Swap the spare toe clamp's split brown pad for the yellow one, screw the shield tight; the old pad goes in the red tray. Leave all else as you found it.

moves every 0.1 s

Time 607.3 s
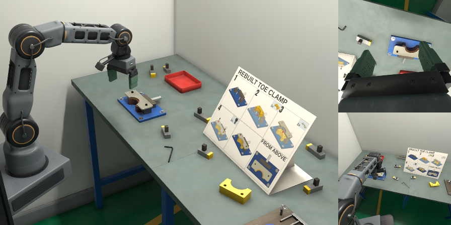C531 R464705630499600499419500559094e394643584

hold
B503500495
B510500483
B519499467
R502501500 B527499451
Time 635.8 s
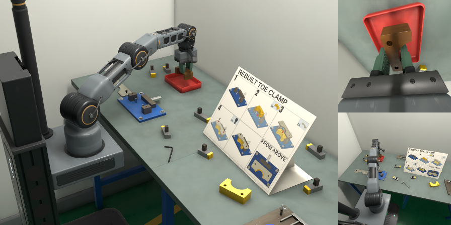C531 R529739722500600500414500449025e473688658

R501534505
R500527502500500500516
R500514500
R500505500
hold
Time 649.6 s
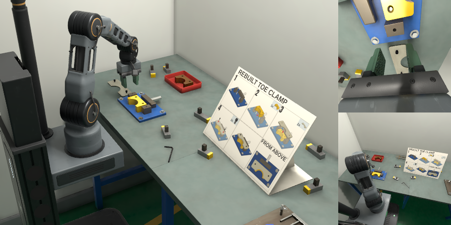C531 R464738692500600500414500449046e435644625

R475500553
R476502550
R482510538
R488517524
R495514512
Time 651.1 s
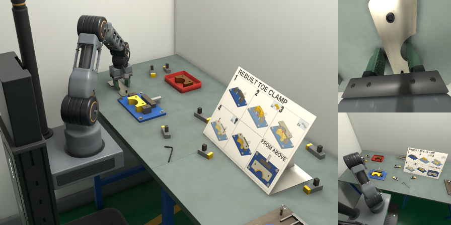C531 R452755715499600500414500449046e437655648

hold
R500500499500500500460
R500500500500500500460
R500500500500500500460
hold
R500500500500500500460
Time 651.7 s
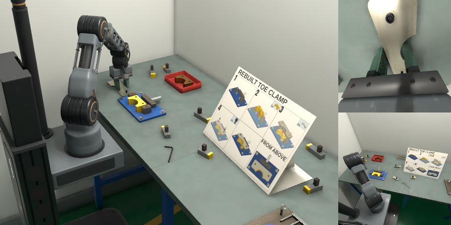C531 R452755715499600500414500449033e437655648

R500500500500500500465
hold
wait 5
R500479500
R501460499
R503452495
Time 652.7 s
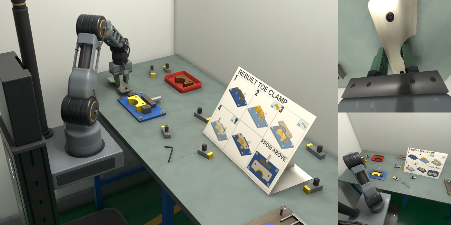C531 R452747715500600500414500449032e436653645

R506460488
R514474475
R521488461
R525496453
R526498451
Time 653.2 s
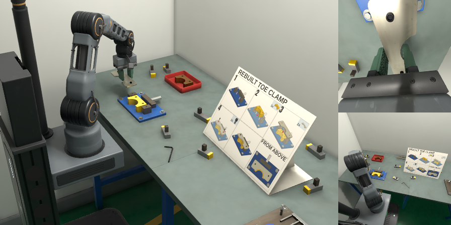C531 R461736700499600500414500449032e436645630

R526499451
R526499451
R526500450
R525501452
R520508463
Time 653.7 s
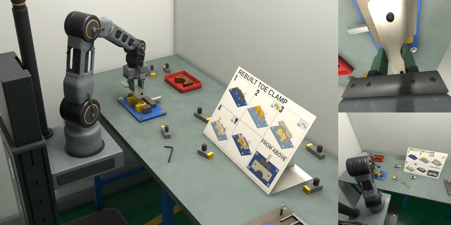C531 R473736677499600501414499449032e434641615

R513514476499500499500
R507511488
hold
hold
hold
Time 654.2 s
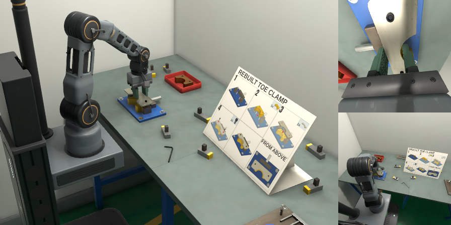C531 R478740668500600500414500449032e434641614

R500500500
R500503500
R500506499
R500508499
R501509499500500500513
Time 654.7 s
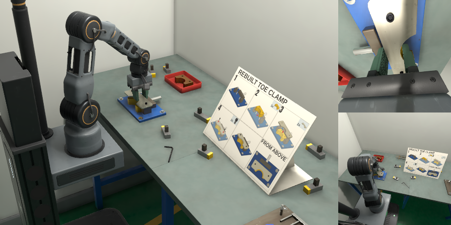C531 R478744668500600500414500449032e435642615

R500506500
hold
hold
hold
hold
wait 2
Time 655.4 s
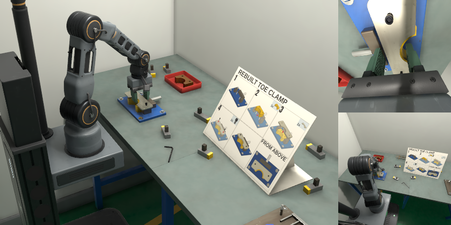C531 R478745668500600500414500449045e436642616

R502489496500500500470
R504478490
R510478476
R514486466
R511494474
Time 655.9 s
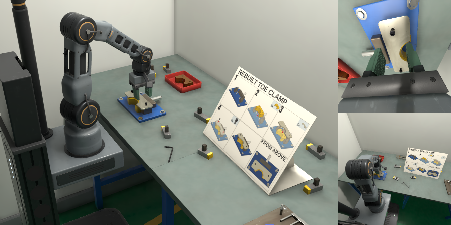C531 R481737659500600501414500449045e431640608

R504498489
hold
hold
hold
hold
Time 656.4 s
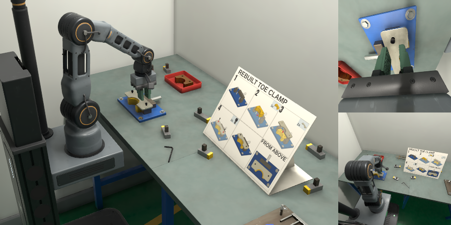C531 R482736656500600500414500449016e431640607

hold
R506513489
R513524479
R513519482
R508506495
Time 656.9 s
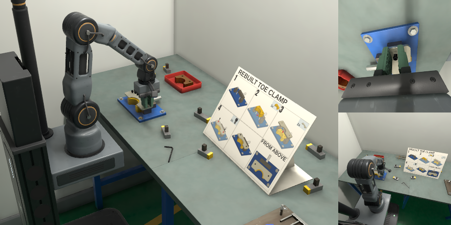C531 R486743650499600500414499449015e434641609

R496500513
R487500524
R485500517
R489500501
R501499483
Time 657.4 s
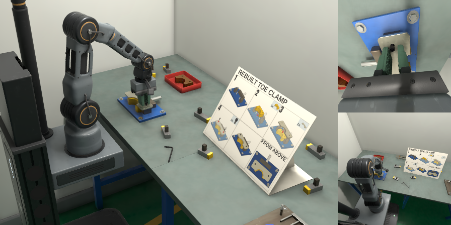C531 R482743656500600500414500449016e433641610

R512499474
R514500481
R511500496
R500500516
R487500525
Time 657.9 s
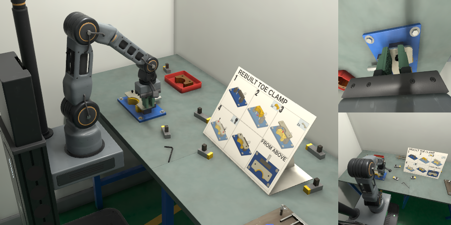C531 R486743652499600500414499449016e434641610

R483500518
R486500502
R499500481
R512500470
R516501478
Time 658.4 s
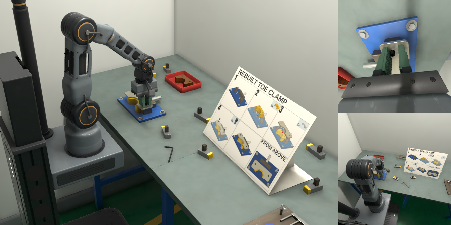C531 R483743653500600501414501448018e432641608

R513501497
R501500518
R487500528
R482499520
R485499502
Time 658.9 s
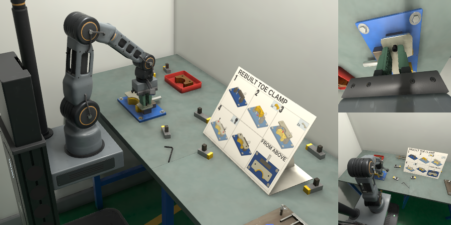C531 R483743657500600500414500449015e434641611

R499500480
R512500469
R516500477
R513500497
R500500519
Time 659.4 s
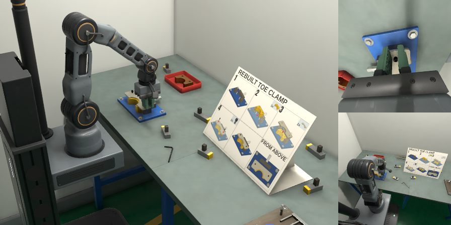C531 R487743650500600500414500449015e434641609

R487501529
R483500520
R485500501
R498499479
R512499470
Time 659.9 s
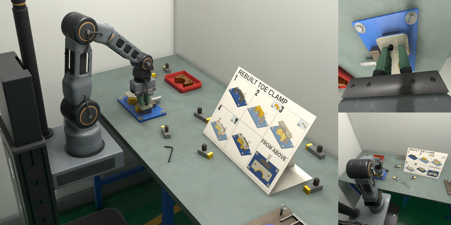C531 R482743655501600501414501448018e432641609

R516500477
R513501496
R501500519
R487500529
R482499520
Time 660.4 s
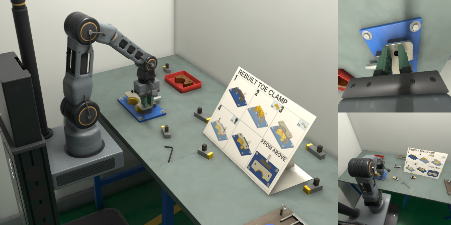C531 R484743655499600500414499449016e435641611

R485500501
R499500480
R512500470
R516500478
R513501496
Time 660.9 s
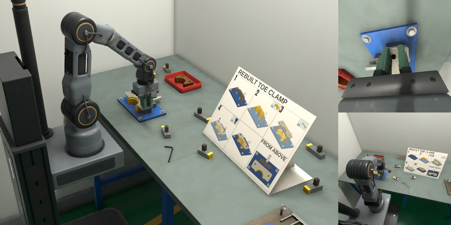C531 R486743650500600501414500449016e433641608

R502501518
R488500529
R485500523
R489501509
R494500500
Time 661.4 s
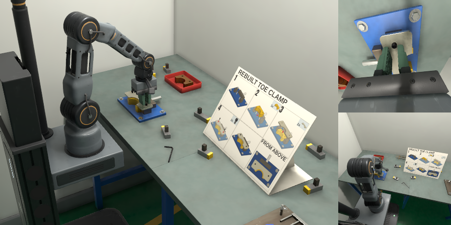C531 R483743657500600499414500449015e434641611

hold
R500500500
hold
hold
hold
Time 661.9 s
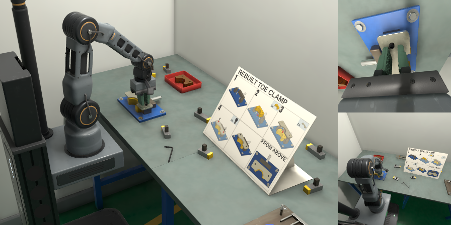C531 R482743657500600500414500449015e434641610

R496493507
R491487516
R483489528
R478496537
R476500542
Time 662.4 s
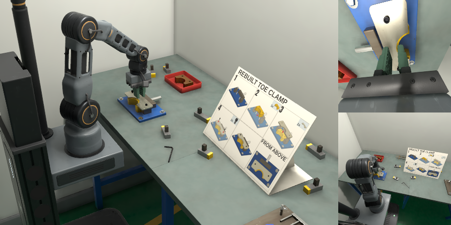C531 R476739668500600500414500449015e433641612

R477501540501500500500
R485500526
hold
hold
hold
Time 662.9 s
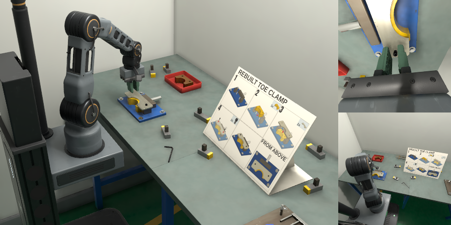C531 R469739679500600500414500449015e434642617

R500508500
R500514500
R503511500
R504503502
R497500513
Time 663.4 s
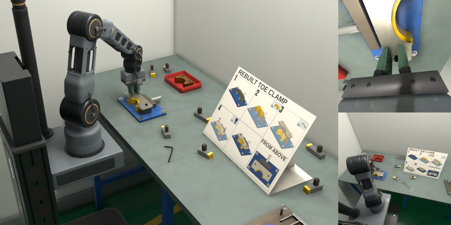C531 R470743679500600500414500449015e436642620

R487500523
R484500518
R489500502
R502500483
R512500474
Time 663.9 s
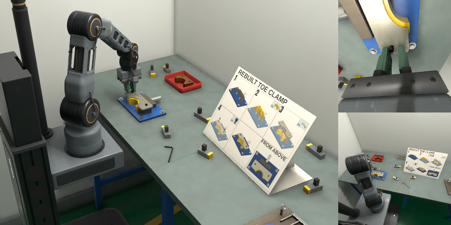C531 R466743683501600501414501449016e435643621

R514500481
R511500497
R500500516
R488500525
R483499519
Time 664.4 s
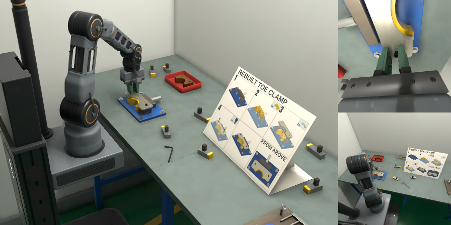C531 R468743683500600500414500449016e436643622

R485500502
R499500481
R512500470
R517500477
R514500496
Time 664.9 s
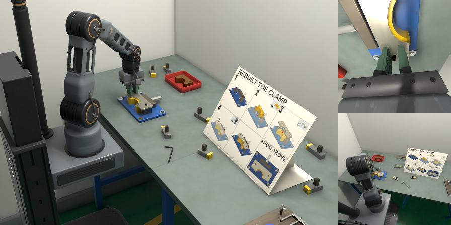C531 R469743678500600501414501449015e435642618

R501500519
R487500529
R482499521
R485499502
R499500480
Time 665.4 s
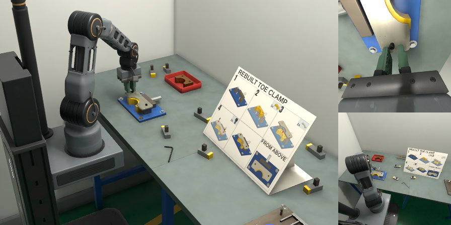C531 R465743685500600500414501449017e435643622

R512500470
R516500478
R514500496
R501500519
R487501529
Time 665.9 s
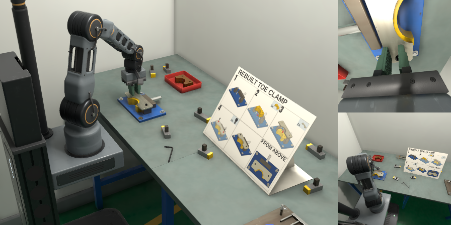C531 R470743680499600500414499449017e436643621

R482500521
R485500502
R499499480
R513500470
R516500478
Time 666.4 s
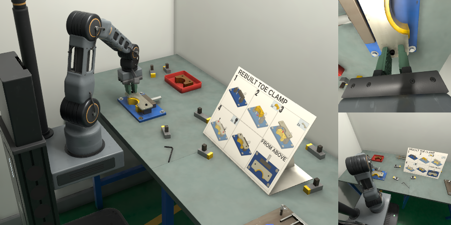C531 R468743680501600501414501449017e435642619

R514500496
R501500518
R487501529
R482501522
R485500503
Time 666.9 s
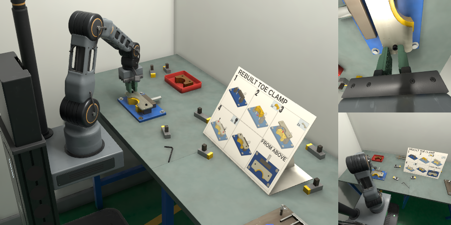C531 R466743685500600499414500449015e436643623

R498500480
R512500470
R517501478
R514500496
R501500518
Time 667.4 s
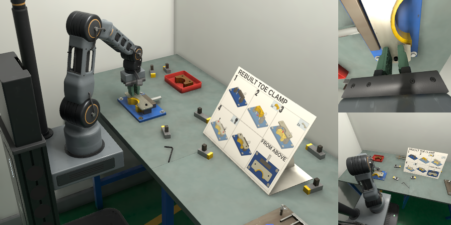C531 R470743678500600501414501449015e436642619

R487500529
R486500523
R490501510
R495501501
hold
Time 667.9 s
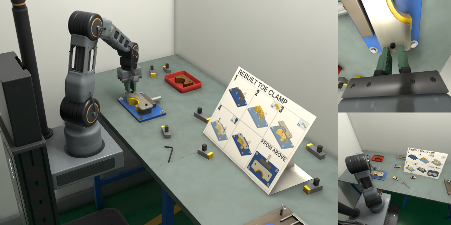C531 R465743685500600500414500449015e436643623

hold
hold
R497499496
R495499491
R503500481
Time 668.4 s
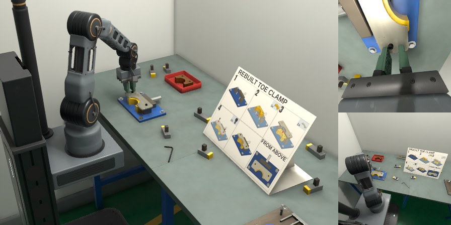C531 R465743684501600501414501448018e435643621

R512501471
R516500478
R514500494
R501500516
R488500526
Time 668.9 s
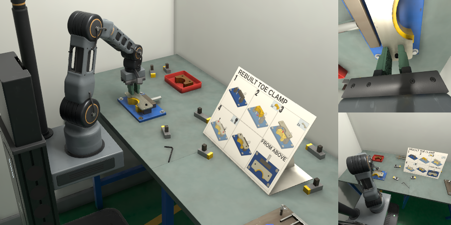C531 R469743681500600500414500449016e436643620

R483500518
R486500502
R498500482
R511500472
R515500479
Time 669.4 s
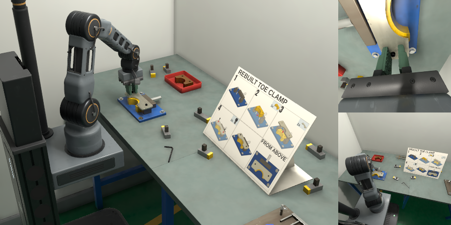C531 R468743679501600502414502449017e434642619

R513500494
R501500516
R489500526
R487500520
R490500508
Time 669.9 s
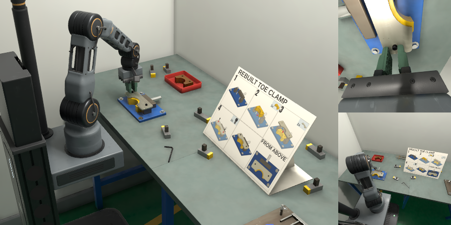C531 R466743685500600500414500449015e436643623

hold
hold
R500500500
hold
R500499499
R500493500
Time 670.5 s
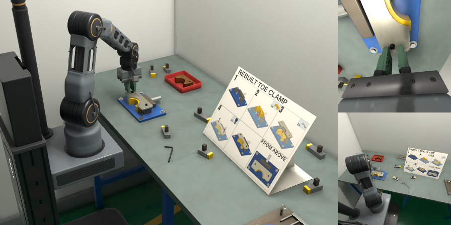C531 R465742685500600500414500449015e435643622

R501487498500502500504
R509487488500515500500
R518493477500528501500
R523497470500536501500
R524499468500539500500
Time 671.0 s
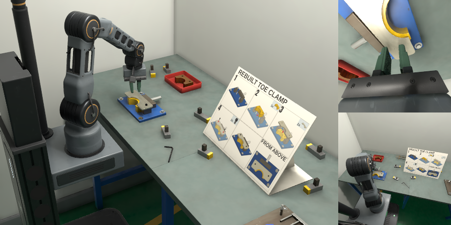C531 R473738675500600501401500488019e434642616

R524500468500540500500
R525500468500539500500
R525501468500539500500
R524500467499539500500
R523500467499540500500
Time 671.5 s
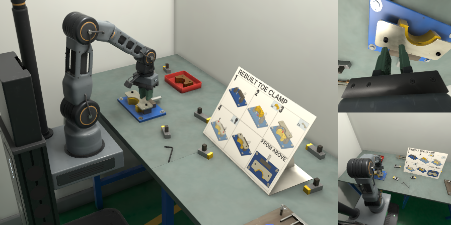C531 R486738658500600501418499557019e434641610

R522500467500540500500
R521500466500539500500
R520500465500539500500
R519500464499539500500
R518500464499540500500
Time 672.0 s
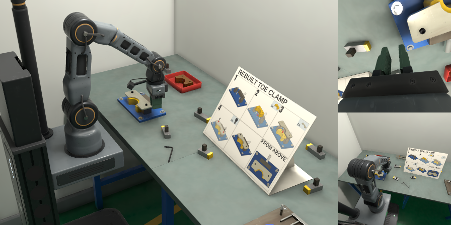C531 R496738640500600501477499597019e434641607

R516500463499540500500
R514500463500539499500
R513500462500539499500
R512500462500539500500
R512501461499539500500
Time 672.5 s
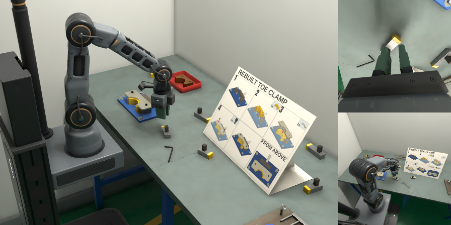C531 R503738620500600501547499588019e434641605

R510501460499540500500
R509500460500540500500
R508500460500539500500
R508500459499539500500
R508500459499539500500
